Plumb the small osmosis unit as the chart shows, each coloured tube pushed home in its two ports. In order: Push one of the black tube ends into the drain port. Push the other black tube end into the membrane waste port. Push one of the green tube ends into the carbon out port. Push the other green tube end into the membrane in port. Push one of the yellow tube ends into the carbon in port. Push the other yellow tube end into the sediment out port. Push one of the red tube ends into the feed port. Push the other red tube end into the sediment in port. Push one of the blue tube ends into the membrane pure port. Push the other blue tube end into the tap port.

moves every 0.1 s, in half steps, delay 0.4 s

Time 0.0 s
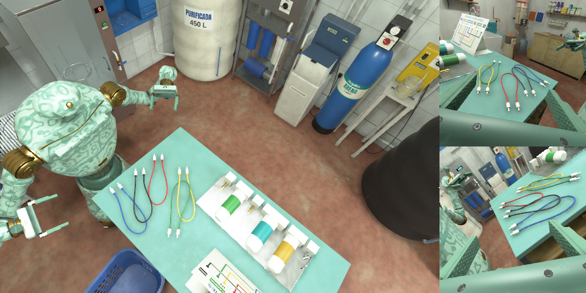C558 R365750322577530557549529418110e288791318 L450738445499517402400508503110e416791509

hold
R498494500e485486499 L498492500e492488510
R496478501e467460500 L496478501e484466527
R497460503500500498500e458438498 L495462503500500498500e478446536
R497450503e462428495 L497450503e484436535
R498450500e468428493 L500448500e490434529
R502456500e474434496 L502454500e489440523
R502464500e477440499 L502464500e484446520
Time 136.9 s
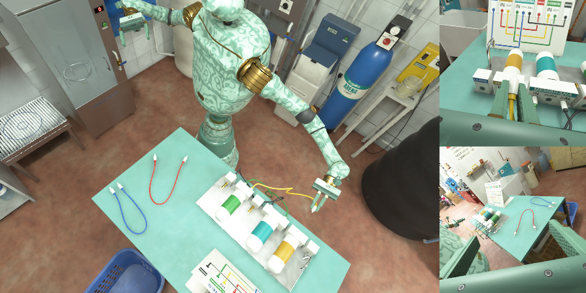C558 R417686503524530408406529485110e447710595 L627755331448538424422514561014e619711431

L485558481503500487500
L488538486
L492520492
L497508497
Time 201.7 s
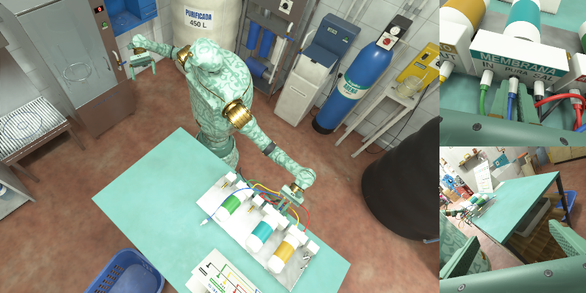C558 R417740503524530408406529484110e446768591 L597787336448562441425500566014e594785425

hold
hold
hold
hold
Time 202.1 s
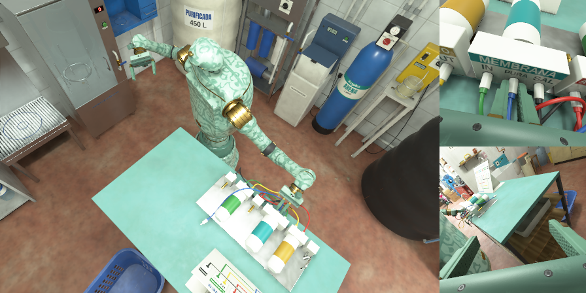C558 R417740503524530408406529484110e447768591 L596787336448562441425500566014e593785425

hold
L495502497499502502500
L498502499
L500502502
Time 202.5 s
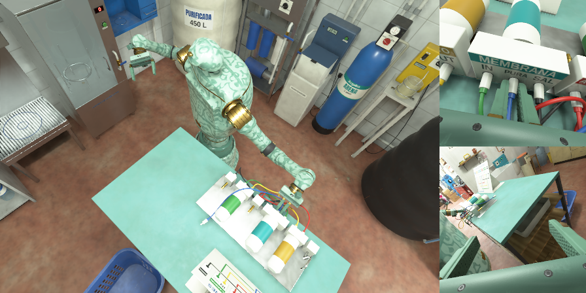C558 R417740503524530408406529485110e447768591 L596787336449562441425501566014e593785425

L501500504
hold
L501500504
hold
hold
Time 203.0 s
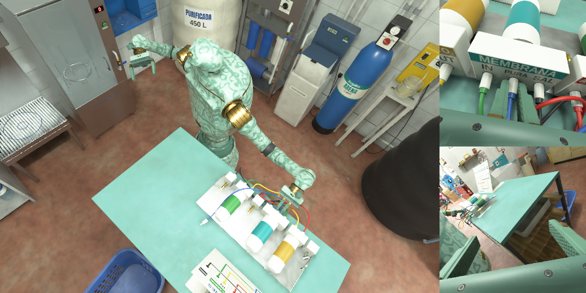C558 R417740503524530408406529485110e447768591 L596788336448561441425501566014e593785425

L500498502500500500500
hold
hold
hold
L500500500
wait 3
L500498502500500500519
hold
hold
L500500500
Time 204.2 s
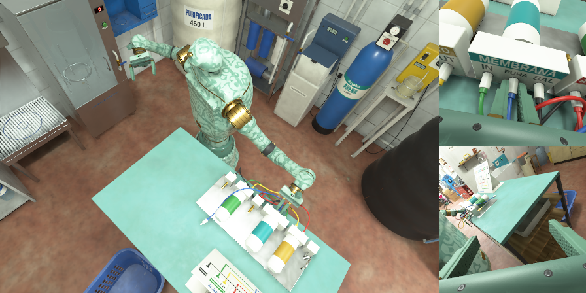C558 R417740503524530408406529485110e447768591 L596788336448561440425501566014e593785425

L502500500500500500495
L505492503
L506480509
L507462513
L505442513
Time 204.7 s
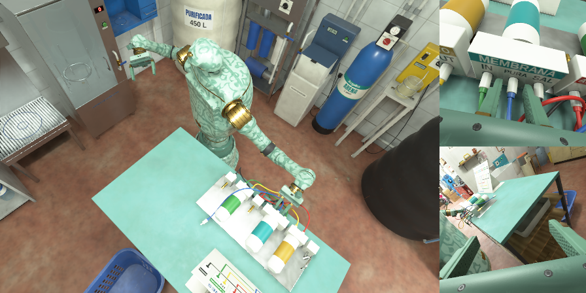C558 R417740503524530408406529485110e447768591 L596787336448561440425501566033e593785425

L492422516502502500500e525474492
L473416515504504499500e525472486
L443432503505508497500e517480475
L418454491507510496500
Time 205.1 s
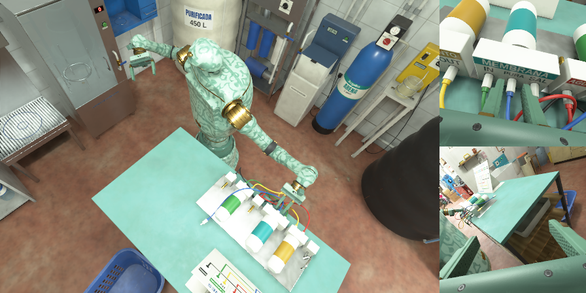C558 R417740503524530408406529485110e447768591 L598781338448561440425501566028e595783426

L405470480509510496500
L401478472509510494500
L400484470509510494500e491488438
L403490472510510491500e489486435
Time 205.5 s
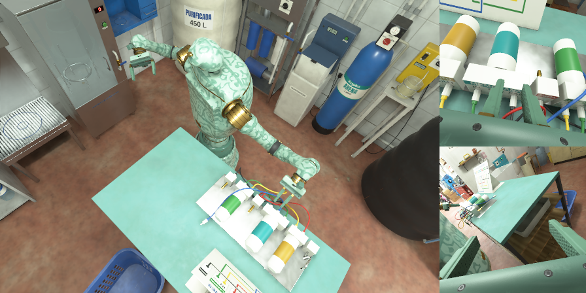C558 R417740503524530408406529485110e447768591 L589766339447564444428500569028e600777423

L401494472510508491500
L401498474510506489500
L402504478511502487500e496462439
L401512483513500487500
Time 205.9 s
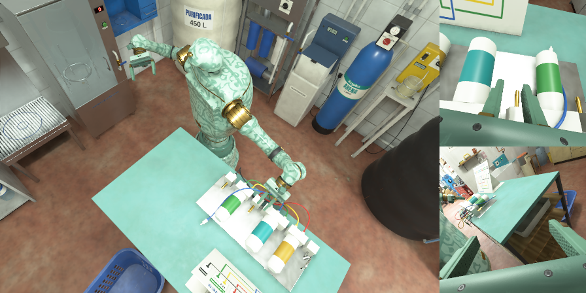C558 R417740503524530408406529485110e447768591 L567761333447570453433498574028e600774411

L403520488515498484500
L403528490516494482500e486442431
L406536494518492479500
L411544499520490479500
